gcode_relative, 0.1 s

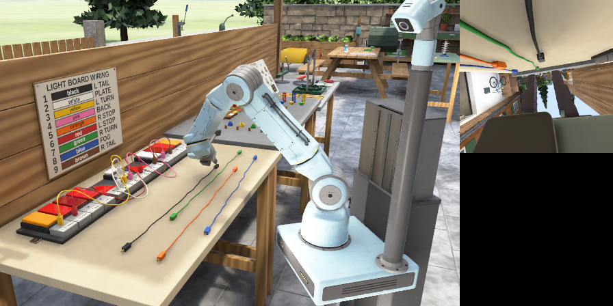R 328 -440 890, -44 -63 -64, 83 -56 -1, 22. Base. Camera 631 1047 1460, -23 -91 -33, -97 24 0

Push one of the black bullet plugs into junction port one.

G91 G1 X-3.9 Y-4.8 Z-5.1
